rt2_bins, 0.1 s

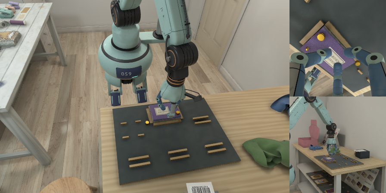R 433 110 80, -1 -1 -100, 34 -94 0, 27, tips 0 -21 146, 19 11 146, -18 11 146. Base. Camera 848 -93 615, -68 16 -72, 19 98 4

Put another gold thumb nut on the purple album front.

0 129 125 128 128 128 162 206 128 128 128 128 128 128 128 128 128 128 128 128
